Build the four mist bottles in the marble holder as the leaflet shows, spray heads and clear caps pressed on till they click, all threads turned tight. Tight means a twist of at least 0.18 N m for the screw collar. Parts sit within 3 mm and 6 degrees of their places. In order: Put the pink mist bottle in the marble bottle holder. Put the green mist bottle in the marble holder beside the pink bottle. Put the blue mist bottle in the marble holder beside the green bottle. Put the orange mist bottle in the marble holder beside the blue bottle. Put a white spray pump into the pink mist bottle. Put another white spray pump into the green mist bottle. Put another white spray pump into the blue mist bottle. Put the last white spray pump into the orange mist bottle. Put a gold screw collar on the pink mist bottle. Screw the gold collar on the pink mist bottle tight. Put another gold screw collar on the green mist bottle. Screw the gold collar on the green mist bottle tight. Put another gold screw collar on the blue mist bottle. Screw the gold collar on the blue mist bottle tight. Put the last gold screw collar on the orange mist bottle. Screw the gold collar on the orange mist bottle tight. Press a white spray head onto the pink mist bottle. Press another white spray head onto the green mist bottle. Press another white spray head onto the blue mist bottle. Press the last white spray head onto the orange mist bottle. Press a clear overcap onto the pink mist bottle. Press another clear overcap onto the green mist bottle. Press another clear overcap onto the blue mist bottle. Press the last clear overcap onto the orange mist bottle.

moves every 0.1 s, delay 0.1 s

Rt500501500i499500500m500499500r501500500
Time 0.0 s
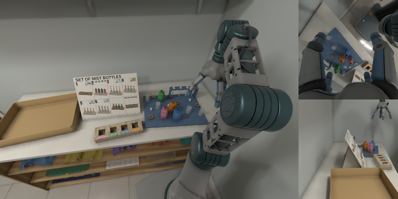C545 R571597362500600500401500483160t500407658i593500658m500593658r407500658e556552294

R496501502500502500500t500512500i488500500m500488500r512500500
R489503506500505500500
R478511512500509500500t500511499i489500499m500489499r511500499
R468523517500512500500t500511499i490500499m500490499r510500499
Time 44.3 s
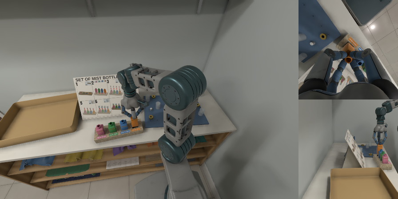C545 R477643363500600500403500477019t500481658i520500658m500519658r481500658e521553312

R501505500501500501500
R501505500
R500505500
R499505500
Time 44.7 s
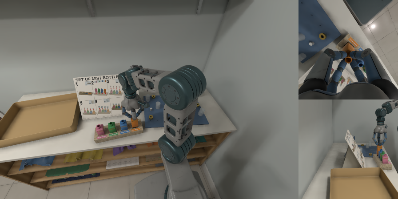C545 R477645363499600501403500477019t500481658i520500658m500519658r481500658e521553313

R500505500
R501505499
R500507500
R499507500
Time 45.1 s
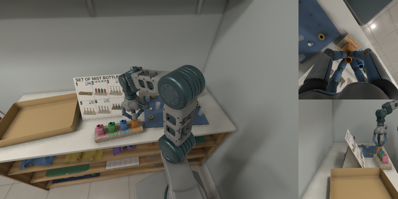C545 R477647363499600501403500477019t500481658i520500658m500519658r481500658e521553313

R500505500
R500505500
R500505500
R500505500
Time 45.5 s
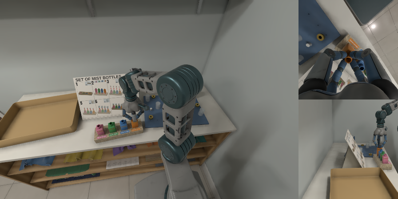C545 R477650363500600500403500477019t500481658i520500658m500519658r481500658e520553314

R500505500
R500505500
R500505500
R500505500
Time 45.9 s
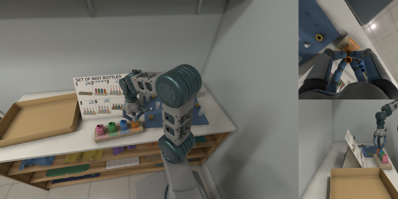C545 R477652363500600501403500477019t500481658i520500658m500519658r481500658e520553315

R500505500
R500505500
R500505500
R500500500
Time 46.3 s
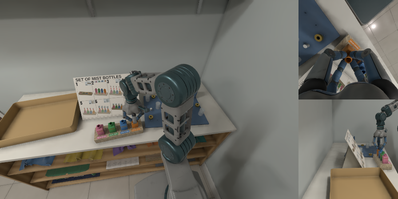C545 R477653363499600501403500477019t500481658i520500658m500519658r481500658e519553315

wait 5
Ri477500487m500476486r522500487
Rt500512494i484500491m500483490r515500491
Rt500500498i498500497m500498496r502500497
Rt500492499i508500499m500508499r492500500
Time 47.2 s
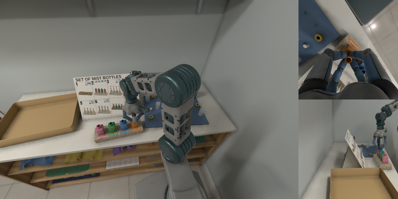C545 R477653363499600501403500477020t500481658i520500658m500520658r481500657e519553315

Rt500490500i509500500m500509500r490500501
Ri509500501m500509501
Ri504500501m500504501
Rm500501500r499500500
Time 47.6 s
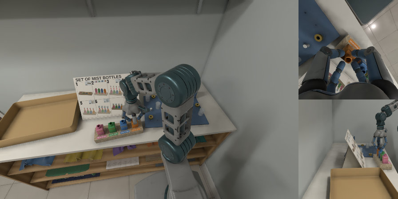C545 R477653363499600501403500476038t500471657i528500657m500528657r472500658e519553315

R500498500t500501500
R500489500t500501500
R502479502500499500500
R513475509500497500500
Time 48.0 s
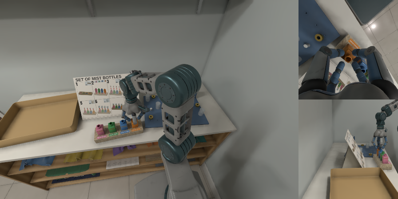C545 R477650363499600501403500476038t500472657i529500658m500528657r471500658e521553314

R526476518499496500500
R536485524499496500500
R541493528500496499500
R542497529500496499500
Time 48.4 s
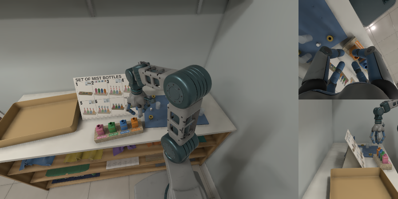C545 R489642371499600500404499471037t500472657i529500658m500528657r471500658e527553314

R543497529500496500500
R543497529500496500500
R543497529500496500500
R543497529500496500500
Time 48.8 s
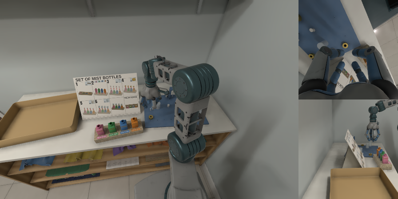C545 R507640383499600500406499465037t500472657i529500658m500528657r471500658e534554320

R543497529501496499500
R543497529501496499500
R542497529500496500500
R543498529500496500500
